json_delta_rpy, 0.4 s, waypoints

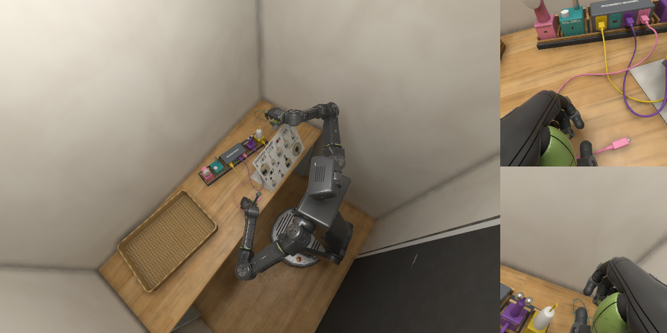R 475 -288 370, 32 -4 -95, 89 -35 31, 9, tips 17 30 107, 18 64 108, 6 44 74, -10 40 66, -22 39 60. L 377 112 53, -17 -40 -90, -98 4 17, 9, tips 18 -30 106, 18 -64 108, 6 -44 74, -10 -41 66, -22 -39 60. Base. Camera 75 455 1449, 28 -35 -89, -86 -51 -7

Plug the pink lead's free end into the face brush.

{"right": {"position": {"x": -0.1, "y": 0.0, "z": 0.1}, "thumb": {"thumb_x": 0.3, "thumb_y": -0.9, "thumb_z": 0.2}, "index": {"index_x": -0.3, "index_y": -0.3, "index_z": -0.1}, "middle": {"middle_x": -0.4, "middle_y": 0.5, "middle_z": -0.2}, "ring": {"ring_x": -0.1, "ring_y": 0.3, "ring_z": -0.5}, "little": {"little_x": 0.1, "little_y": 0.0, "little_z": 0.1}}, "left": {"position": {"x": -18.5, "y": -27.3, "z": -54.4}, "rotation": {"roll": 0.0, "pitch": -11.1, "yaw": -2.7}, "grip": 0.10, "thumb": {"thumb_x": 0.0, "thumb_y": 0.1, "thumb_z": 0.0}, "index": {"index_x": -0.5, "index_y": 0.2, "index_z": -0.8}, "middle": {"middle_x": 0.0, "middle_y": -0.2, "middle_z": 0.1}, "ring": {"ring_x": -0.1, "ring_y": -0.2, "ring_z": 0.0}, "little": {"little_x": 0.2, "little_y": 0.0, "little_z": 0.1}}}
